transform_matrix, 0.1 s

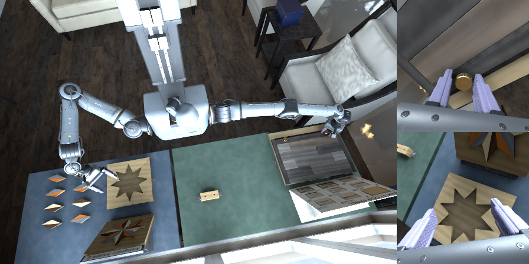R 293 -436 218, 35 45 -82, 56 -80 -20, 94. L 170 932 54, 1 7 -100, -73 -68 -6, 37. Base. Camera 582 48 1331, -41 4 -91, 17 98 -4
right matrix: 0.749 0.562 0.352 0.293 0.388 -0.802 0.454 -0.436 0.537 -0.204 -0.819 0.218; gripper: 0.094
left matrix: 0.687 -0.727 0.011 0.170 -0.725 -0.685 0.070 0.932 -0.043 -0.056 -0.997 0.054; gripper: 0.037
base: 0.000 0.000 0.000

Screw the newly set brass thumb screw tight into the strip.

right matrix: 0.749 0.562 0.352 0.293 0.388 -0.802 0.454 -0.436 0.537 -0.204 -0.819 0.219
left matrix: 0.936 -0.351 0.009 0.170 -0.351 -0.934 0.070 0.932 -0.016 -0.069 -0.998 0.055
